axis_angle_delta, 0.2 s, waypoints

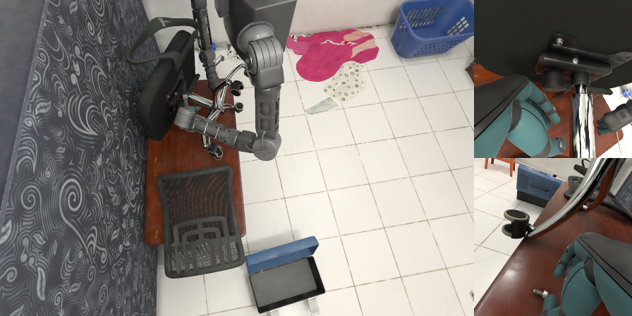R 108 -143 390, -21 10 -97, 30 95 4, 16, tips 17 23 106, 18 66 107, 6 44 74, -10 40 65. L 288 93 667, -69 -38 -62, -73 42 55, 22, tips 15 -29 124, 21 -66 126, 4 -66 125, -12 -66 122. Base. Camera 322 795 1839, -12 -32 -94, -95 32 1

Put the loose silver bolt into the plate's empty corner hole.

right position: -0.1 0.0 -0.5; rotation: -0.79 0.19 -0.58 0.9; gripper: 1.2; thumb: 0.0 0.4 -0.1; index: 0.0 -0.2 -0.1; middle: 0.1 0.0 0.0; ring: 0.0 0.0 0.2
left position: 0.0 0.0 0.0; thumb: 0.0 0.0 0.0; index: 0.0 0.0 0.0; middle: 0.0 0.0 -0.1; ring: 0.0 0.1 0.0
base: 0.0 0.0 0.0
